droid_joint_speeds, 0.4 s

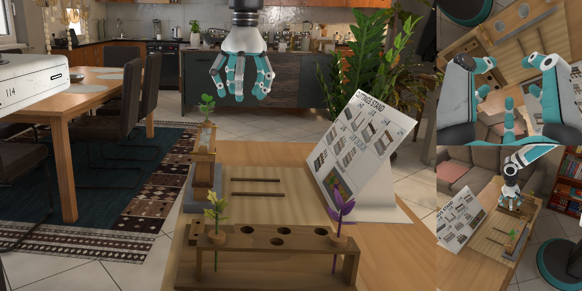R joints -22 30 97 0 53 14, 576 213 313, -1 0 -100, 99 14 0, 78, tips 0 -47 147, 44 -15 146, 28 38 147, -27 38 146, -44 -14 146. Torso joints 830. Base. Camera 527 -672 475, -1 95 -32, 100 1 2

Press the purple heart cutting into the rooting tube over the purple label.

[0.40, 0.18, -0.20, 0.01, 0.03, -0.16, 0.51, 0.000, 0.000, 0.000, 0.000, 0.000, 0.000, 0.000, 0.000, 0.000, 0.000, 0.000, 0.000, 0.000, 0.000, 0.000, 0.000, 0.000, 0.000, 0.000]
